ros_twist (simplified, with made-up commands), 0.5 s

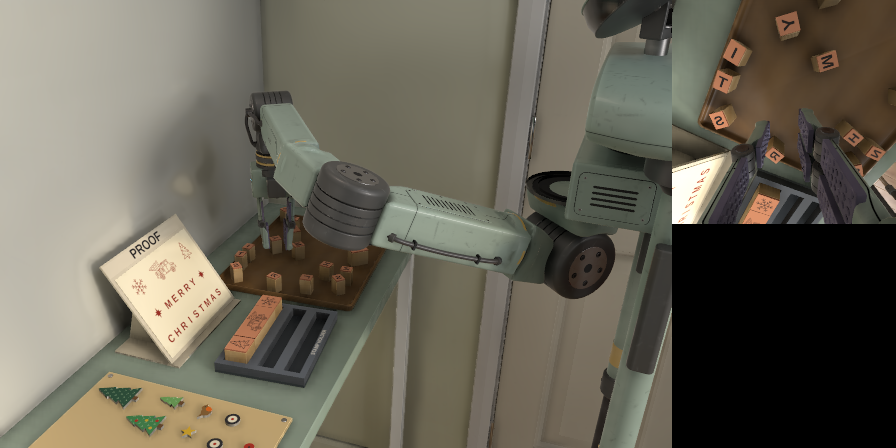R 740 -27 87, -1 1 -100, -82 -57 0, 28. Base. Camera 170 936 633, 38 -82 -42, -91 -42 0

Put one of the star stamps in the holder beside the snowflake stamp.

twist: {linear: {x: 0.071, y: -0.234, z: -0.006}, angular: {x: -0.01, y: 0.00, z: 0.37}}
gripper: {position: 0.028}
cmd_vel: {linear: {x: 0.000, y: 0.000}, angular: {z: 0.000}}
